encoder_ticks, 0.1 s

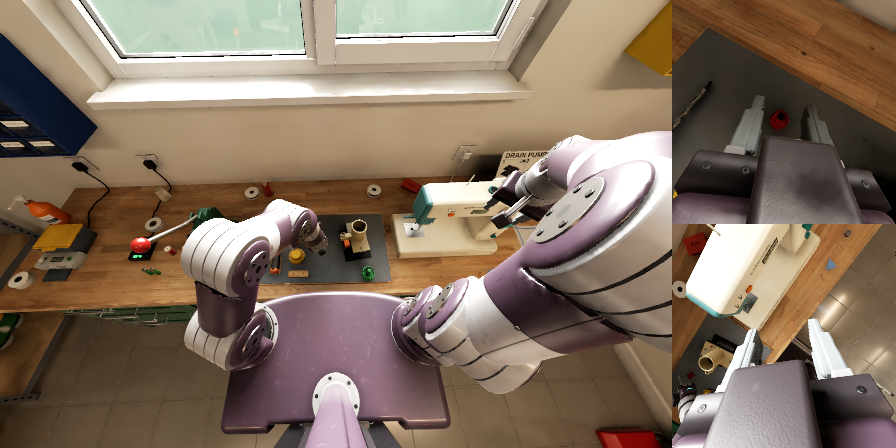R joints 42 -13 12 121 0 38 0, 305 -410 447, 27 -24 -93, -68 -74 -1, 56. L joints -25 34 83 50 -124 40 165, 499 115 79, 70 26 -67, 35 -94 1, 45. Torso joints 890. Base. Camera 9 -3 890, 52 -1 -86, -2 -100 0
2527,1904,2189,3430,2051,2477,2053,56,1766,2432,2987,2619,638,2499,3930,45,890,0,0,2048

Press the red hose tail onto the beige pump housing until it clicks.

2527,1904,2189,3430,2051,2476,2053,56,1766,2435,2985,2619,640,2501,3929,45,890,0,0,2048
